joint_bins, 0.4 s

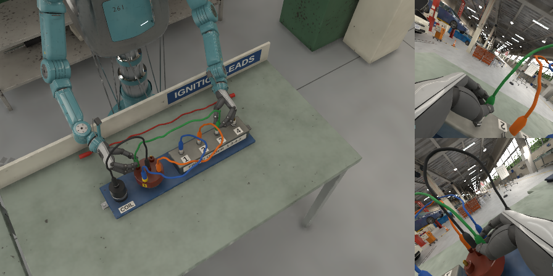R joints 23 23 -10 62 108 -24 -7, 618 -265 141, 49 83 -26, 86 -51 1, 10, tips 13 37 123, 20 62 124, 0 62 125. L joints 32 16 -39 64 2 -7 107, 637 91 132, 47 -82 -33, -86 -50 2, 8, tips 18 -36 124, 21 -60 127, 4 -58 125. Torso joints 421. Base. Camera 1339 -440 1390, -45 30 -84, 54 84 2

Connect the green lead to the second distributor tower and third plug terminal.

128 122 134 121 132 124 115 0 130 130 125 128 127 128 128 130 130 127 123 130 119 125 135 126 0 127 128 129 127 127 129 128 129 127 128 128 128 128
